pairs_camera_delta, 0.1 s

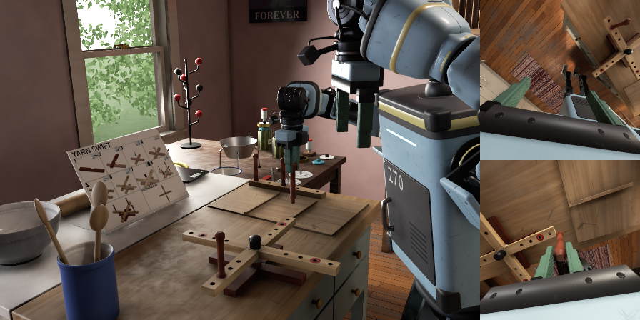R 158 21 1444, 4 96 28, 64 -24 73, 23. L 192 -48 815, 3 96 27, -8 -27 96, 110. Base. Camera 645, -3 -96 -27

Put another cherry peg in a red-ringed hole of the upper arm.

R: position x=+6 y=+13 z=-55 rotation rx=-0.3 ry=-3.6 rz=-1.1 grip=-1 | L: position x=+0 y=+0 z=+0 | base forward=+0 left=+0 turn_left=+0.0
